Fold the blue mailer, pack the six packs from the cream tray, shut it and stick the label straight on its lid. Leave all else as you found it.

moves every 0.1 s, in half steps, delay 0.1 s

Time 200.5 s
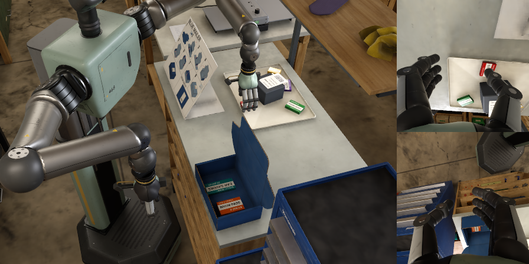C546 R458762422500600500483500598037t500472645i523526646m500526647r477527647e398670386 L548774565500600496477504597086t500553645i523448646m500449647r477449647e512678625

L536506609502504499500
L527526594
L520546567
L509534534
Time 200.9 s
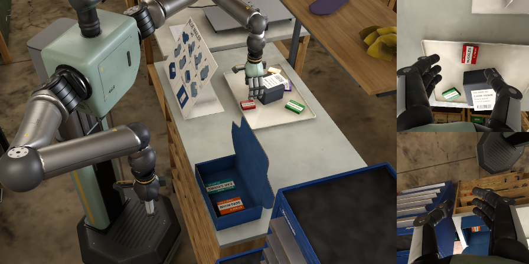C546 R458762422500600500483500598037t500472645i523526646m500526647r477527647e398670386 L556778586500600496479504598086t500553645i523448646m500449647r477449647e505682635

L502512511501500497500
hold
hold
L494536499t500496500i500502500m500501500r500501500
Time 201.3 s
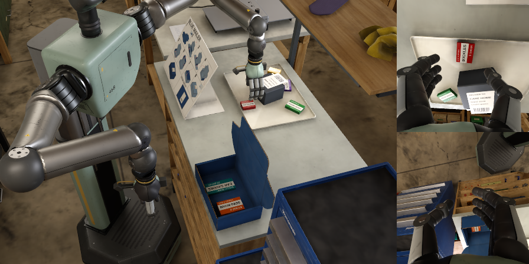C546 R458762422500600500483500598037t500472645i523526646m500526647r477527647e398670386 L557781588501600496479504598086t500553645i523448646m500449647r477449647e504684636

L493574500500502500500t500492500i500505500m500504500r500504500
L496580500t500493500i500505500e517530485
L498566501t500497500i500505500m500504500r500504500e513528487
L497546499i500505500m500504500r500504500
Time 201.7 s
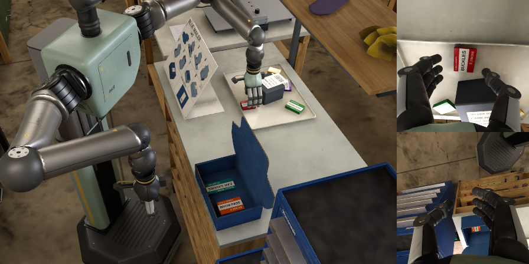C546 R459762422500600500483500598037t500472645i523526646m500526647r477527647e398669386 L557795588500600497480503598077t500547645i523452646m500452647r477452647e507688634

L496526500i500505500m500504500r500504500
L496508500t500499500i500505500m500504500r500505500
Lt500497500i500505500m500504500r500505500
Li500505500m500504500r500505500
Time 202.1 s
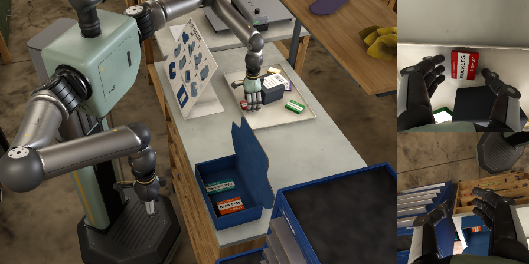C546 R458762422500600500483500598037t500472645i523526646m500526647r477527647e398670386 L556800588501600497480504598073t500547645i523458646m500456647r477457647e508691633

L498500501t500497500i500505500m500505500r500505500
L498502501t500496500i500505500m500505500r500505500
L497504499t500495500i500505500m500505500r500505500
L497502499i500505500m500505500r500505500
